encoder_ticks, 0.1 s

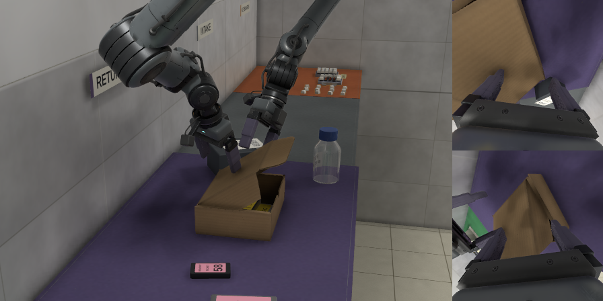R joints 44 61 -105 111 -16 -11 -54, 278 -171 143, 10 54 -83, -16 -82 -55, 94. L joints 44 18 -90 89 -47 -29 32, 327 -72 141, 0 -41 -91, 96 -27 12, 93. Torso joints 786. Base. Camera -318 1109 640, 44 -83 -33, -88 -47 0
2553,2741,855,3306,1863,1922,1436,94,2550,2251,1028,3060,1510,1717,2411,93,786,0,0,2048

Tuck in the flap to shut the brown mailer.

2621,2762,874,3351,1767,1927,1496,54,2538,2237,1061,3015,1468,1764,2476,94,786,0,0,2048
